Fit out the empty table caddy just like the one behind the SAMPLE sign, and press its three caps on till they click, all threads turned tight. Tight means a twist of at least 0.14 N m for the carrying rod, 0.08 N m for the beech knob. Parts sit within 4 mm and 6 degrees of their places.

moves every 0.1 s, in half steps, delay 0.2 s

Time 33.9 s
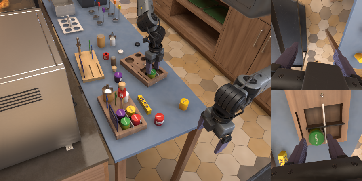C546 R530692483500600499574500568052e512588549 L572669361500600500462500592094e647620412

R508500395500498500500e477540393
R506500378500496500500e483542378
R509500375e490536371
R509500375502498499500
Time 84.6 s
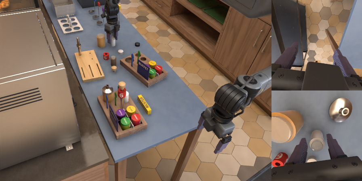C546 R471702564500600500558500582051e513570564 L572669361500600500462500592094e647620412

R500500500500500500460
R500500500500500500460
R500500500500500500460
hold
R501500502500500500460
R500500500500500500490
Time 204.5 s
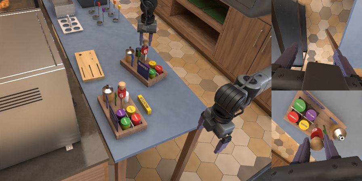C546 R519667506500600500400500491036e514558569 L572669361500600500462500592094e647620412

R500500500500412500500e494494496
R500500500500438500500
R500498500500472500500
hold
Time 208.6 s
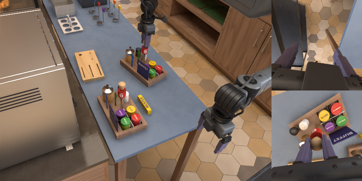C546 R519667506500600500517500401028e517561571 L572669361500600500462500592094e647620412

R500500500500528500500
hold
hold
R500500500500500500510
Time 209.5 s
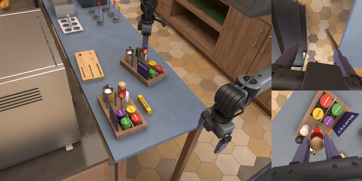C546 R519667506500600500489500401037e517561571 L572669361500600500462500592094e647620412

R500500500500438500500
R500500500500412500500e496494500
R500500500500394500500
R498498501500386500500
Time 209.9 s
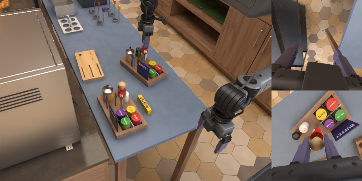C546 R519667506500600500522500402037e517561571 L572669361500600500462500592094e647620412

R500500500500384500500
R500500500500384500500
R500500500500386500500e495492498
R500500500500386500500
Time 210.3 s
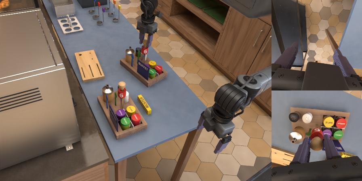C546 R519667506500600500593500463037e517561571 L572669361500600500462500592094e647620412

R498500501500384500500
R500500500500384500500
R500500500500386500500
R500500500500386500500
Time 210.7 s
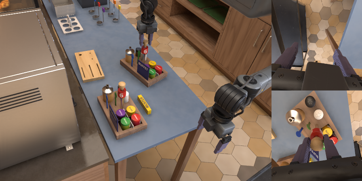C546 R519667506500600500593500538037e517560571 L572669361500600500462500592094e647620412

R500500500500384500500e495496498
R500500500500384500500
R500500500498386501500
R502500499498386501500
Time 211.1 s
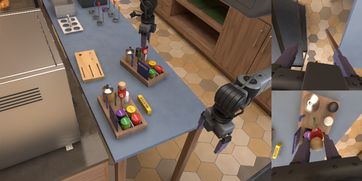C546 R519667506500600500520500598037e516559570 L572669361500600500462500592094e647620412

R502500499500384500500e492494496
R500500500500384500500
R497500499500386500500
R501500502500386500500
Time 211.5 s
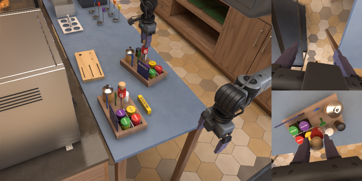C546 R519667506501600500438501578037e515558570 L572669361500600500462500592094e647620412

R500500500500386500500
R500500500500384500500e494496496
R499500498500384500500
R500500500500386500500
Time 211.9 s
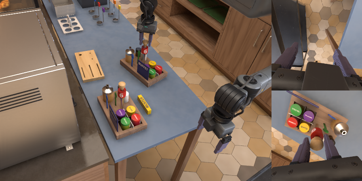C546 R519667506501600500400501502037e514558569 L572669361500600500462500592094e647620412

R500500500500388500500
R500500500500402500500e496494500
R500500500500422500500
R500500500500456500500
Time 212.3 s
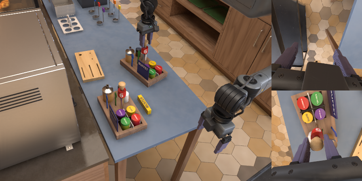C546 R519667506500600501424500434037e514558569 L572669361500600500462500592094e647620412

hold
R500500500500498500500
hold
hold
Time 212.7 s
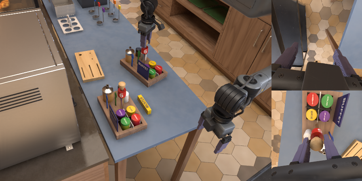C546 R519667506500600501445500416037e513557569 L572669361500600500462500592094e647620412

R501500502500500500463
hold
hold
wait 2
R500500500
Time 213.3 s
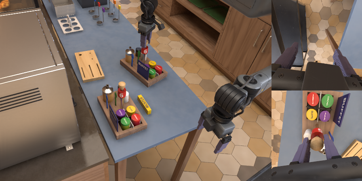C546 R519667506500600501446500416035e514557569 L572669361500600500462500592094e647620412

R500500500500506500500
R500500500500532500500
R500500500500562500500
R500500500500590500500
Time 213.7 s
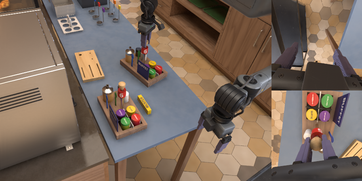C546 R519667506500600501441500419028e514557569 L572669361500600500462500592094e647620412

R500500500500606500500
R500500500500614500500e501500502
R500500500500616500500
R500500500500616500500
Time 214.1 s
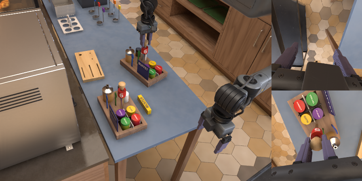C546 R519667506500600501403500476028e514558569 L572669361500600500462500592094e647620412

R500500500500616500500
R500500500500616500500e501498504
R500500500500614500500
R500500500500614500500
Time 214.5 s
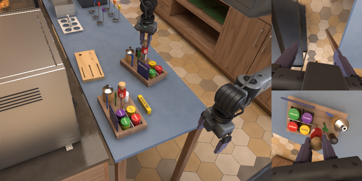C546 R519668506501600500420501560028e515558570 L572669361500600500462500592094e647620412

R500500500500616500500
R500500500500616500500
R500500500500614500500e500498500
R500500500500614500500
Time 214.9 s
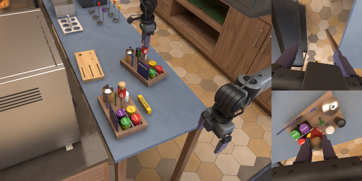C546 R519668506501600499494501600028e516559571 L572669361500600500462500592094e647620412

R500500500500616500500
R501500502500616500500
R500500500500614500500
R500500500502614499500
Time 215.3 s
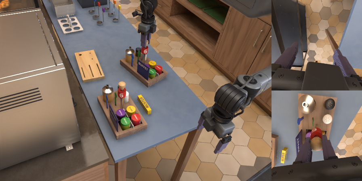C546 R519668506500600499565501576028e516559571 L572669361500600500462500592094e647620412

R501500502500616500500
R501500502500616500500e499500498
R500500500500616500500
R500500500500614500500
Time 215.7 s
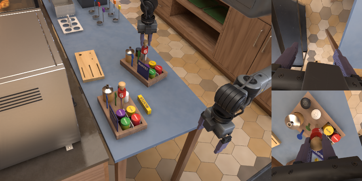C546 R519668506499600499599501488028e517560571 L572669361500600500462500592094e647620412

R500500500500614500500
R500500500500616500500
R500500500500614500500e497500499
R500500500500598500500
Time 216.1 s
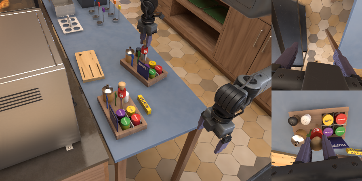C546 R519668506499600500555501416028e517561571 L572669361500600500462500592094e647620412

R500500500500578500500
R500500500500544500500
hold
R500500500500502500500
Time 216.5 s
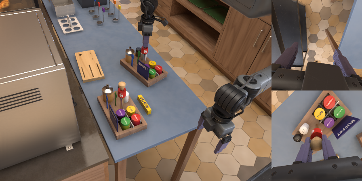C546 R519668506499600501495501400028e517561571 L572669361500600500462500592094e647620412

hold
R500500500500500500510
R500500500500500500508
hold
hold
